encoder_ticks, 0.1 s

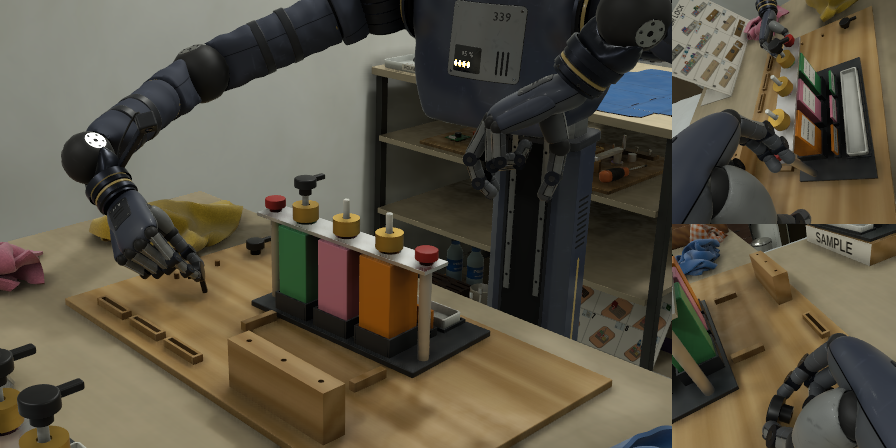R joints 63 39 -71 59 130 -64 -25, 592 -165 852, -46 57 -68, 78 63 0, 12, tips 15 29 124, 15 66 125, 7 45 64, -10 42 57, -22 41 52. L joints 103 67 -94 101 119 -67 -39, 500 260 1027, 0 0 -100, -34 94 0, 42, tips 15 -18 124, 24 -75 125, 6 -75 125, -10 -40 66, -21 -39 60. Torso joints 651. Base. Camera 1445 732 1371, -74 -57 -35, -61 79 0
2762,2497,1240,2714,3523,1315,1768,12,15,29,124,15,66,125,7,45,64,-10,42,57,-22,41,52,3221,2809,976,3198,3404,1284,1603,42,15,-18,124,24,-75,125,6,-75,125,-10,-40,66,-21,-39,60,651,0,0,2048

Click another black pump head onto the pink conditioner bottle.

2720,2495,1276,2688,3582,1315,1780,0,16,36,122,16,60,124,7,45,65,-10,42,57,-21,41,53,3222,2809,976,3198,3404,1284,1604,42,15,-18,124,24,-75,125,5,-76,125,-10,-40,66,-21,-39,60,651,0,0,2048
